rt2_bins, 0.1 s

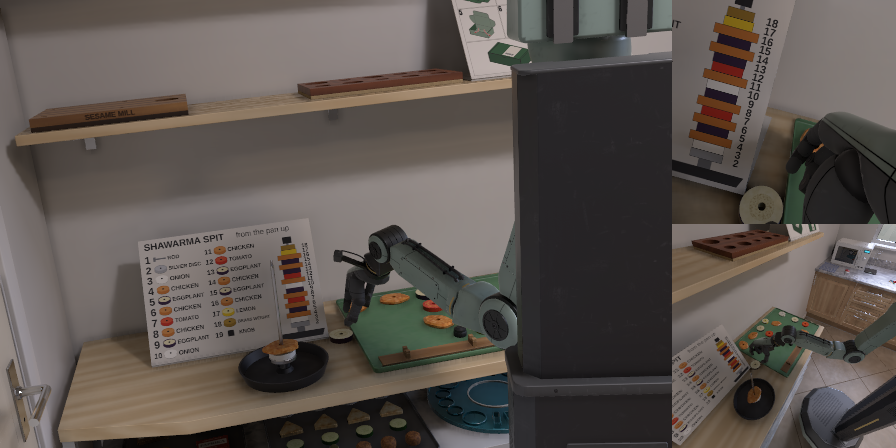R 523 437 939, -5 35 -93, 99 15 0, 39, tips 20 16 140, 19 96 141, 8 52 90, -13 48 80. Base. Camera -1034 226 1617, 95 13 -28, 11 -99 -9

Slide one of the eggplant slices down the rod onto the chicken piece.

0 128 131 121 128 128 129 168 128 128 128 128 128 128 128 128 128 128 128 128 128 128 128
